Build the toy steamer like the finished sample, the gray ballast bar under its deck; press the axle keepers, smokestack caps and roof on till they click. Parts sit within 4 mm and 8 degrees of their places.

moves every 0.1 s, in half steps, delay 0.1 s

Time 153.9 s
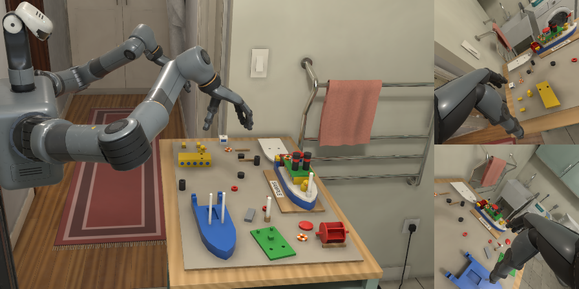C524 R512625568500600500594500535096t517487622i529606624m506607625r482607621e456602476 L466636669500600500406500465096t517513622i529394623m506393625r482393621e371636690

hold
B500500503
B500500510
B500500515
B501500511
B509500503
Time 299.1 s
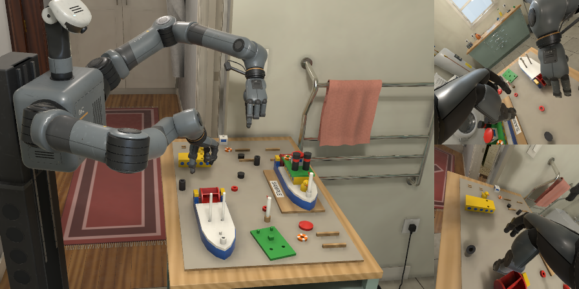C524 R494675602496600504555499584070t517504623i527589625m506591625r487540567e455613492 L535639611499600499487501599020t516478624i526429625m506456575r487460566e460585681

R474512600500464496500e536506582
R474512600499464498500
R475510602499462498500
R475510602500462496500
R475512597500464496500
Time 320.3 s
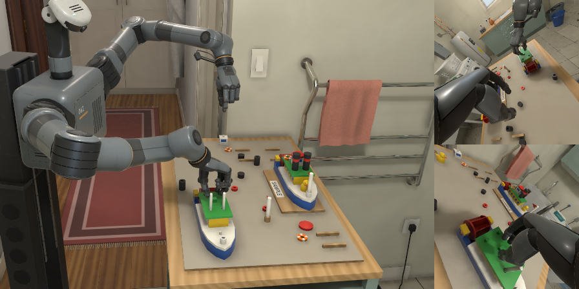C524 R505674555503600499582499558023t517527624i525566625m506567625r487540566e432605470 L514639644499600500463500593020t516478624i526429625m506456575r487460566e428590704

Rt499477502i502525502m500479477
Rt500467499i503532499m500479462
Rt500470496i502526496m500488462
Rm500498476
hold
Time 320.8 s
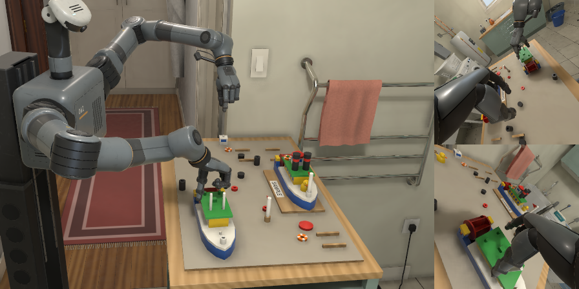C524 R505674555503600499582499558065t517492623i529603624m506543582r487540566e432605470 L514639644499600500463500593020t516478624i526429625m506456575r487460566e428590704

Rm500500496
hold
R514494515500502500500t500505501i499495501
R542486544500506500500t500511502i499489502
R563480565500508500500t500511502i499488501
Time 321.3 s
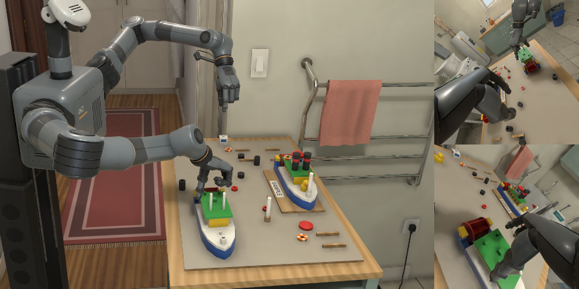C524 R508673557503600499582498557066t517490623i529602625m506544575r487540566e433605471 L514639644499600500463500593020t516478624i526429625m506456575r487460566e428590704

R569478571500508500500t500511499i499488497
R562480565500508500500t500511493i499490493
R547482550500506500500t500511489i499489486e544496552
R530488530502504499500t500512486i499489487e527494536
R512494512t500511490i499491492
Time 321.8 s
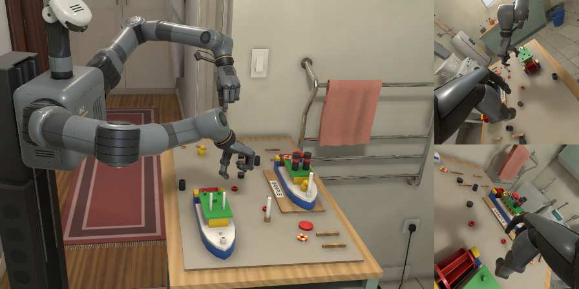C524 R524668574501600499586499551035t517510615i527580614m506544575r487540566e450606486 L514639644499600500463500593020t516478624i526429625m506456575r487460566e428590704

Rt500501500i500499500
Rt501506497i500494497m500500498r500500498
Rt501504497i500496498m500500499r500501500
Rt501510496i500492497m500500498r500500499
Rt499500500i500502501m500500501r500500501
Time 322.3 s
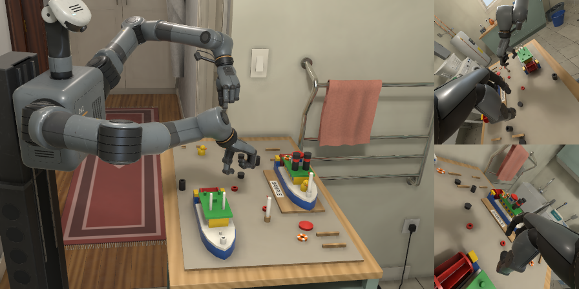C524 R525668574502600499586499551021t518520608i526571608m506544574r487540565e451606488 L514639644499600500463500593020t516478624i526429625m506456575r487460566e428590704

Ri500503501 B500500507
Rr500500501 B500500521
R499500503t500498500 L498500501500498500500 B500500537
L498500505 B500500551
B500500560
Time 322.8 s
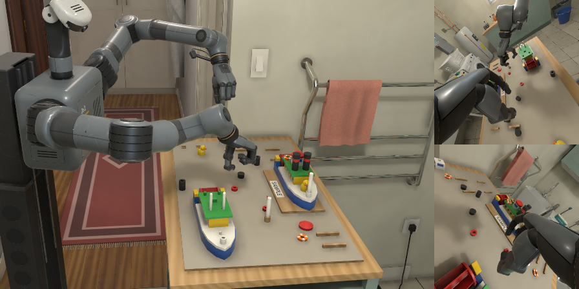C524 R525668585502600500582499557022t517520608i526573609m506544575r487540567e457606492 L509639653499600500456499590020t516478624i526429625m506456575r487460566e421590707

L498500505 B500500567
R499500503 B500500571
B500500572
B500500569
B500500564
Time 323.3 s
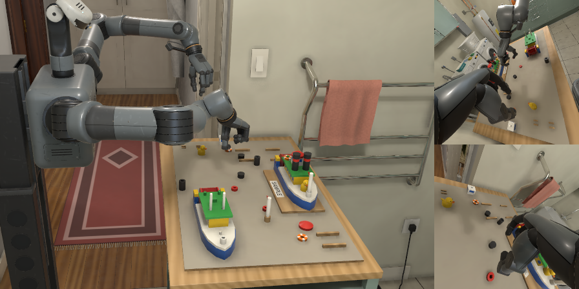C524 R521668624502600500565499576022t517520608i526573609m506544575r487540567e479606516 L488639686499600500434500575020t516478624i526429625m506456575r487460566e389591714

B500500556
R501498497 B500500545
R502498495 B500500531
L502498495 B500500517
R502502495 L504500494
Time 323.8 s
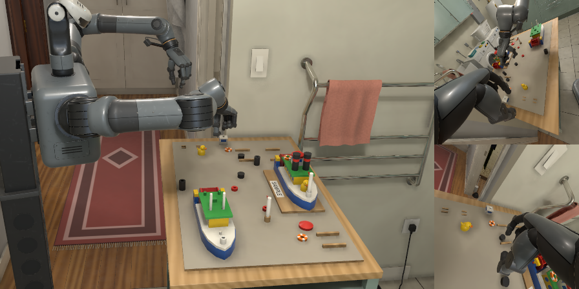C524 R512668648502600500550499586022t517520608i526573609m506544575r487540567e491606536 L468639704500600499422500562020t516478624i526429625m506456575r487460566e364591713

L504500496
hold
hold
hold
R504516521500502500500
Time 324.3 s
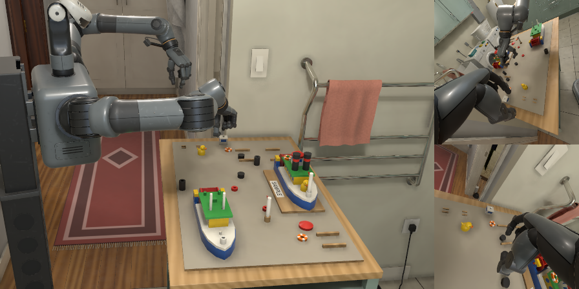C524 R513668648502600500550499587022t517520608i526573609m506544575r487540567e491606537 L469639703499600499422500562020t516478624i526429625m506456575r487460566e364590713

R510532542500504500500
R517548561500504500500
R521556574500506500500
R519560580500508500500
R517558579502508499500
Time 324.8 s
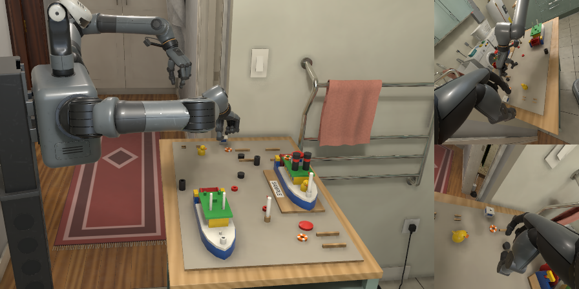C524 R517679663501600500554500584022t517519608i526573609m506544575r487540567e492613551 L469639703499600499422500562020t516478624i526429625m506456575r487460566e364590713

R518558576502506499500e477536585
R519556571502506499500
R515546557502506499500
R508538538
R505520520501502497500
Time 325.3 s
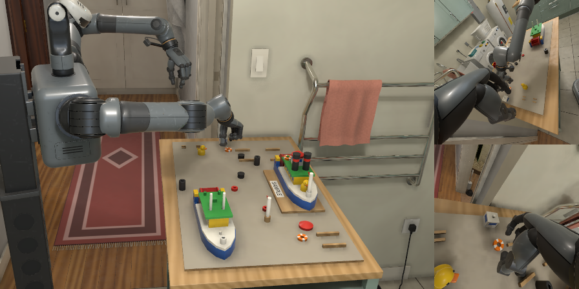C524 R521694681500600500559500581022t517519608i526573609m506544575r487540567e487624574 L469639703499600499422500562020t516478624i526429625m506456575r487460566e364590713

R503506505
hold
hold
R499514498501500502500
R498528496
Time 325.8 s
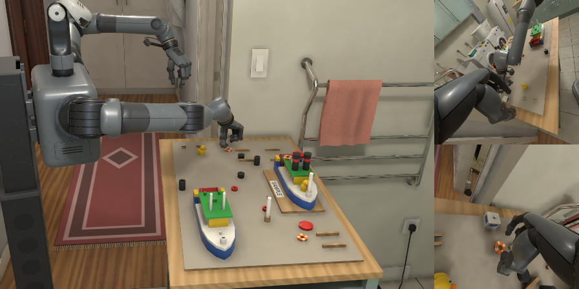C524 R522696682501600500559499581022t517519608i526573609m506544575r487540567e485626577 L469639703499600499422500562020t516478624i526429625m506456575r487460566e364590713

R498530496
R499524498
R500514500
hold
hold
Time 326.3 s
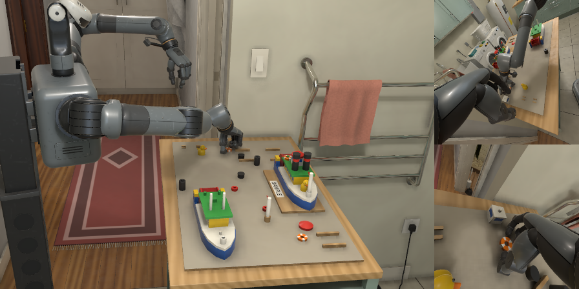C524 R522702682500600500559500581023t517519608i526573609m506544575r487540567e484630578 L469639703499600499422500562020t516478624i526429625m506456575r487460566e364590713

Rt500503500i500497500
Rt500505500i499495500
hold
Ri499495500
Rt500502500i499495500
Rt500498500i500499500
Rt501500499i500499499m500500499r500500499
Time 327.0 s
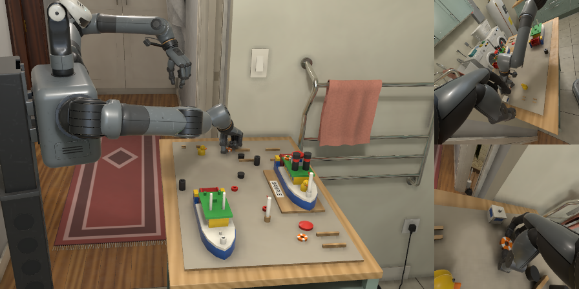C524 R522702682500600500559500581015t517524608i526566609m506544575r487540567e484630578 L469639703499600499422500562020t516478624i526429625m506456575r487460566e364590713

Rt501502499i500498499m500500497r500500497
Ri500498499
Rt500504499i500496499m500500497r500500497
Rm500500497r500500497
Rm500500497r500500497
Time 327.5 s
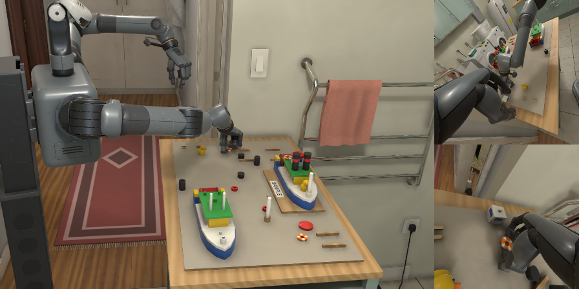C524 R522702682500600500559500581014t518524607i526566609m506544571r487540563e484630578 L469639703499600499422500562020t516478624i526429625m506456575r487460566e364590713

Ri500496499m500500497r500500497
R499498498m500500497
R500486500
R499474494m500501498r500501499
R493472459500494500500
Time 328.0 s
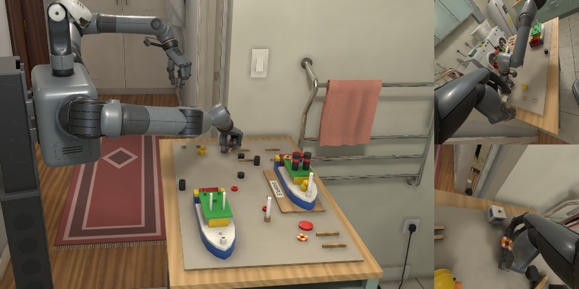C524 R522701682500600500559500581013t517526607i526566609m506544567r487540560e484629577 L469639703499600499422500562020t516478624i526429625m506456575r487460566e364590713

R487476419500488500500e541468406
R485478398501486502500e538464392
R484476392501486502500e528466390
R482476391499484503500
R481478394498484501500
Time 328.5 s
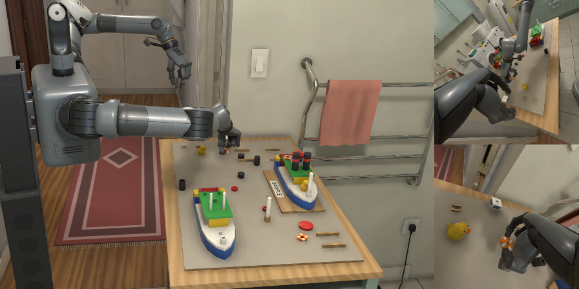C524 R518694662501600501551498586014t517526607i526566609m506545566r487541559e492621554 L469639703499600499422500562020t516478624i526429625m506456575r487460566e364590713

R482478395498484501500
R481478394499484503500
R482478393499484503500e478454402
R482478393498484501500
R481476394498486501500
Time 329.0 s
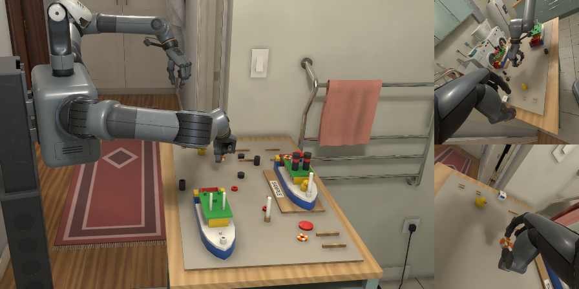C524 R513688633501600501538498593014t517526607i526566609m506545566r487541559e489612524 L469639703499600499422500562020t516478624i526429625m506456575r487460566e364590713

R481476394496486502500
R483476394499484503500
R483476394499484503500
R482476393498484501500
R482476393498484501500
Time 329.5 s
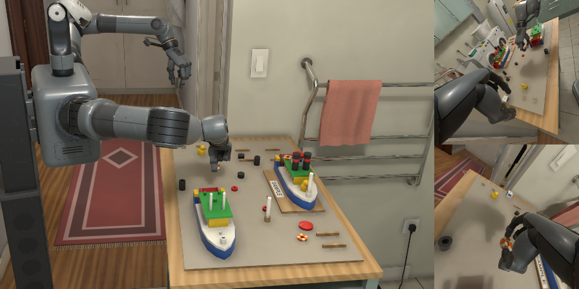C524 R508681604501600501524499597014t517526607i526566609m506545566r487541559e475601500 L469639703499600499422500562020t516478624i526429625m506456575r487460566e364590713

R483478394498486501500
R483478394498486501500
R482482395498484501500
R482488402499484503500t500502500i500495498r500501499
R486506422499488503500
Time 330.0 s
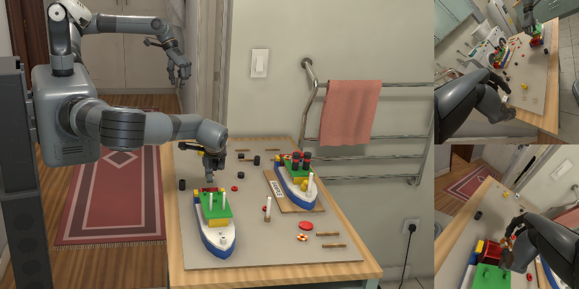C524 R502675575502600501511499599014t517526607i526566609m506545566r487541559e452596483 L469639703499600499422500562020t516478624i526429625m506456575r487460566e364590713

R492522448498490501500
R498520474
hold
hold
hold
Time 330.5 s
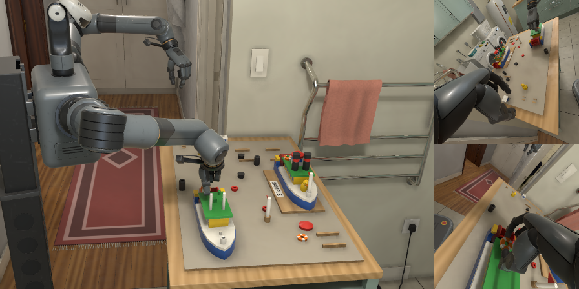C524 R500678563501600500503499600014t517525608i526566609m506545566r487542558e444595480 L469639703499600499422500562020t516478624i526429625m506456575r487460566e364590713

hold
R500504500499500498500
R499508503500500496500
R499510503
R498510501501500497500
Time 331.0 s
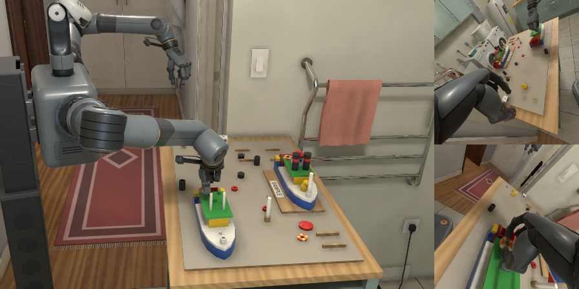C524 R500679563502600500503500600014t517525608i526566609m506545566r487542558e444595480 L469639703499600499422500562020t516478624i526429625m506456575r487460566e364590713

R500510500
R500510500499500498500
R500510500
R498510501
R500510500
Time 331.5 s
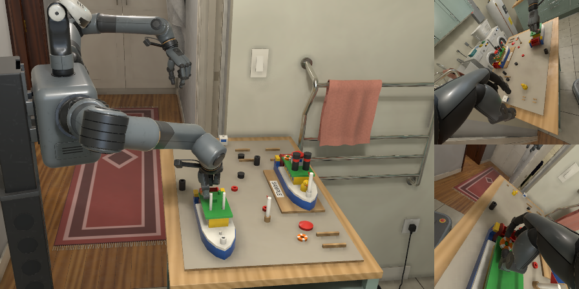C524 R500681563504600500503500600014t517525608i526566609m506545566r487542558e445596481 L469639703499600499422500562020t516478624i526429625m506456575r487460566e364590713

R500508500
R500506500
hold
R500500500
hold
